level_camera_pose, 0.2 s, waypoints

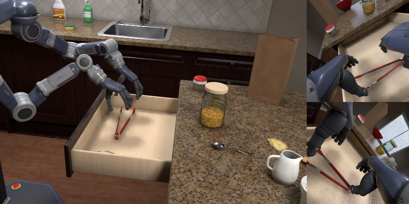R -110 607 1187, 18 96 -20, 98 -18 1, 56, tips 15 11 124, 21 82 126, 4 82 125, -13 83 122, -28 85 110. L -87 609 1319, -7 98 -21, -99 -4 14, 88, tips 15 4 124, 21 -98 126, 4 -98 125, -13 -98 121, -27 -95 107. Camera 723, 3 44 90, 100 -6 0
R472652547518596480598482501056t500500500i500500500m500500500r500500500l500500500 L478652580493598479401496514088t500500500i500500500m500500500r500500500l500500500

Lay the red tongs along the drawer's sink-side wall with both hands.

L479652583494598481402498520088l499497498
